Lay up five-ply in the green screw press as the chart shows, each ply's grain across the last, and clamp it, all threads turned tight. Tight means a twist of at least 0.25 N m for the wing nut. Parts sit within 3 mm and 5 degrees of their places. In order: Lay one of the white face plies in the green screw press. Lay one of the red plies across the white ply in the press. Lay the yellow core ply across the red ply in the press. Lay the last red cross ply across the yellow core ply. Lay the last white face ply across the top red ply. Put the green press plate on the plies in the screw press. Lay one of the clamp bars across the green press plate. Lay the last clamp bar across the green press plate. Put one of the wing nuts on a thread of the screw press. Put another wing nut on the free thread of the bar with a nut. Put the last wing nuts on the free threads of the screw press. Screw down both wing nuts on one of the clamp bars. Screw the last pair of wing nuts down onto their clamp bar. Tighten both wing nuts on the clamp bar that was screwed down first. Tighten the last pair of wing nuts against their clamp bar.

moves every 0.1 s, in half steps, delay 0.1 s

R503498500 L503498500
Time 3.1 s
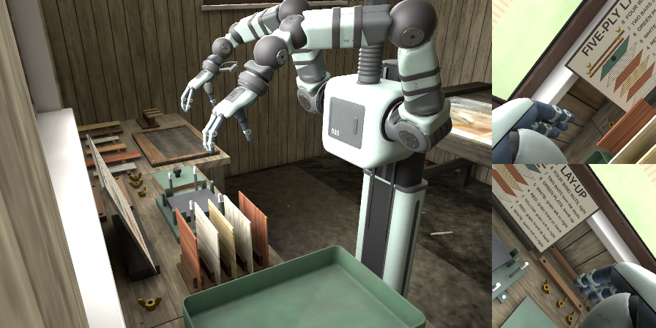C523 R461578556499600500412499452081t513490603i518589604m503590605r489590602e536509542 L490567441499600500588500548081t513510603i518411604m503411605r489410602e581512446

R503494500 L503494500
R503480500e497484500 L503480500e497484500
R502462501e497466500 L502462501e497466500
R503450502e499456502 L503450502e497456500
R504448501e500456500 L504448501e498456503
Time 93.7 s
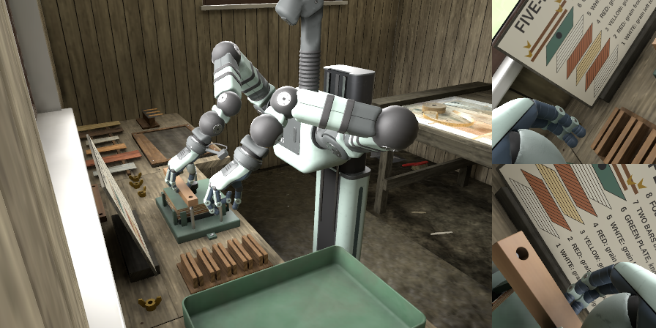C523 R451620493491599513412498453022t513520605i520556605m505555605r491536547e484539557 L486606439500600501596500528032t513483604i520438605m505438605r492466555e575561434

R502514501502500501500
R502524501502502501500
R502528501
R500524503
R500516503t500517495i499492498m500490496
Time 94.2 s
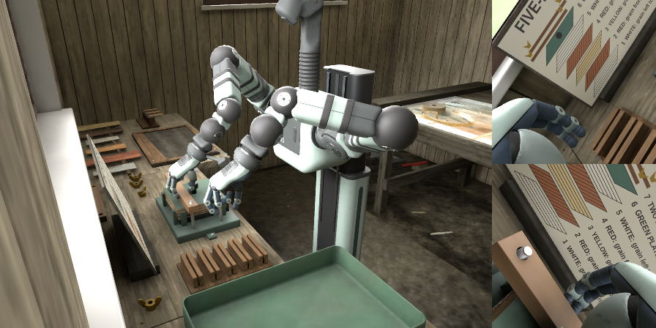C523 R451626493491599514411498454022t513520605i520556605m505555605r491536547e483543554 L486606439500600501596500528032t513483604i520438605m505438605r492466555e575560434

Rt500506499i500497500m500497499
R502498504t500499500i500501500m500501500
hold
Rt500499500i500501500m500501500
Ri500501500
Rt500497500i500503500m500503500
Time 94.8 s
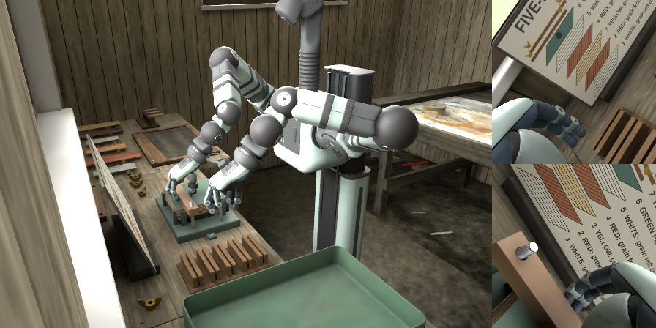C523 R451627493491599514411498454027t513518605i520558605m505558606r491536547e483543554 L486606439500600501596500528032t513483604i520438605m505438605r492466555e575560434

Rt500494500i500507500m500507500r500499502
Rr500499504
Rt500497500r500499504
Rr500499505
Rt500501500r500499504
Rr500499504
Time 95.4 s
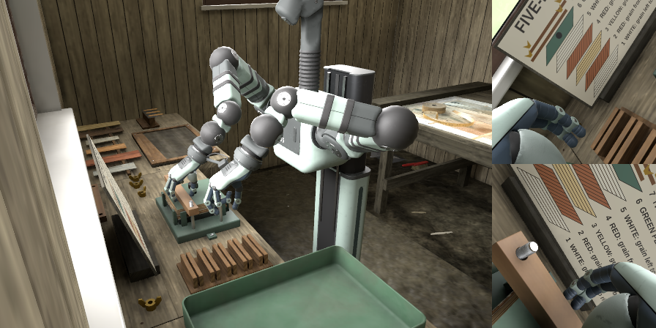C523 R451627493491599514411498454039t513513605i520564605m505564606r491534551e483543554 L486606439500600501596500528032t513483604i520438605m505438605r492466555e575560434

hold
hold
R500494503
R500476503
R490462510t500502500i500499500m500498500
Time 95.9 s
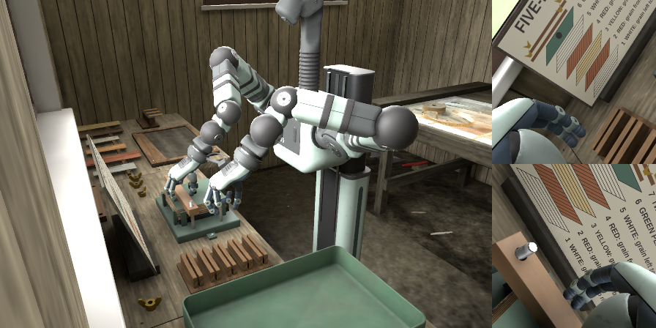C523 R451625493491599514411498454038t513514605i520565605m505564606r491533555e483542555 L486606439500600501596500528032t513483604i520438605m505438605r492466555e575560434

R462462531498500499500t500507499i500496500m500496499r500500499
R433474556497500498500t500501500i500499500m500499500r500501500
R409486573495500496500t500501500i500499500
R396496583495502496500t500498500m500501500r500500501
R392500585494502498500
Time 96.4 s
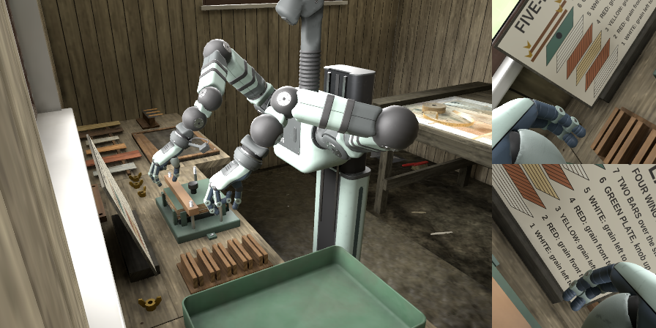C523 R433619507493599511411499454034t513517605i520563605m505563606r491534555e474539571 L486606440500600501596500528032t513483604i520438605m505438605r492466555e575560434

R393500587494500498500e447518583
R395498585494500498500e452524580
R393500587495500496500
R392500585495500496500
R394504579494500498500
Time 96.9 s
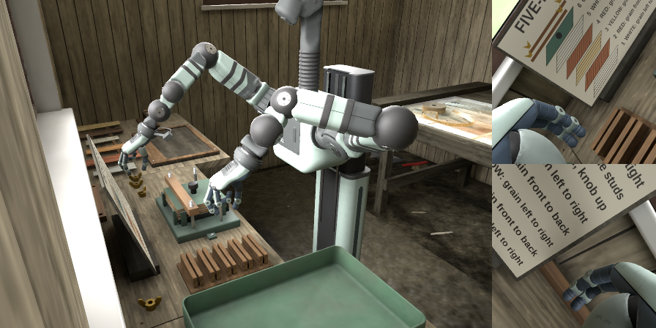C523 R404620529496600506411500454034t513516604i520563605m505563605r491534556e462544591 L486606440500600501596500528032t513483604i520438605m505438605r492466555e575561434

R396514561
R399530537496502499500
R401550506495502496500
R407568482495500496500
R424574470496500499500
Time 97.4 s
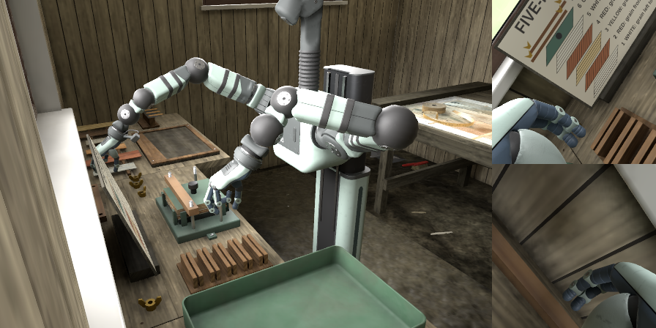C523 R377630535499600502411501455034t513516604i520563605m505563605r491534556e453561586 L486606440500600501596500528032t513483604i520438605m505438605r492466555e575561434

R445564472
R474536485
hold
hold
hold
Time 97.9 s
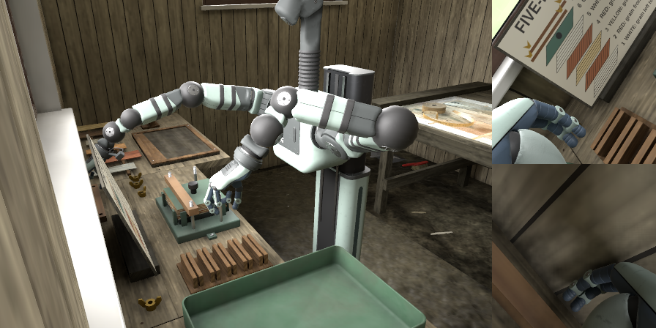C523 R369639531499600501411500455034t513516604i520563605m505562605r491534556e451573578 L486606440500600501596500528032t513483604i520438605m505438605r492466555e575561434

R502498501498500499500
hold
R502508501m501502500
R503520502
R503530502
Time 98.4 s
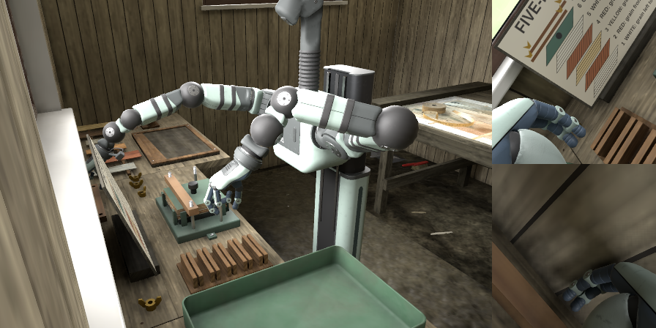C523 R369640531499600500411499455034t513516604i520563605m506562605r491534556e451575578 L486606440500600501596500528032t513483604i520438605m505438605r492466555e575561434

R503536502t500501500i500499500m500501500
R500530503t500504500i500495500m500495500
R500518503t500505500i500494500
R503510502i500494500m500495500
Rt500499500i500494500m500495500
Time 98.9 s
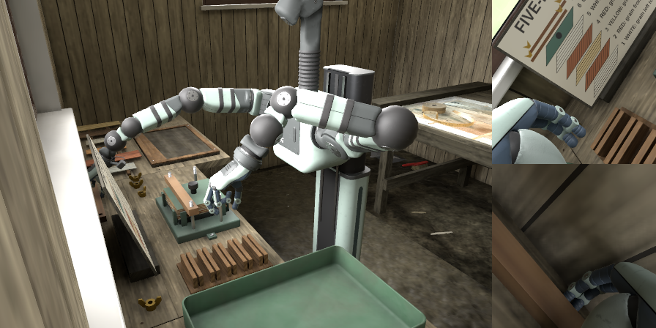C523 R369647531499600500411500455026t513519604i520558606m506558605r491534556e450578577 L486606439500600501596500528032t513483604i520438605m505438605r492466555e575561434

Ri500499500m500495500
Rt501507499i499497499m499498499r500500499
Rt501518496i499494498m499496498r500500497
Rt502526492i498490496m499493496
Rt502523493i499489497m500491497
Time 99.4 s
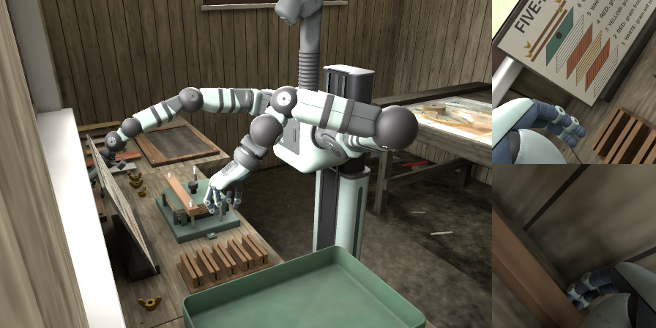C523 R369647531500600500411500455024t513520604i520556605m505556605r491534554e450578577 L486606439500600501596500528032t513483604i520438605m505438605r492466555e575561434

R503500502t502522493i499487496m500489496r500500498
Rr500500498
Rr500500498
Rm499490496r500500498
hold
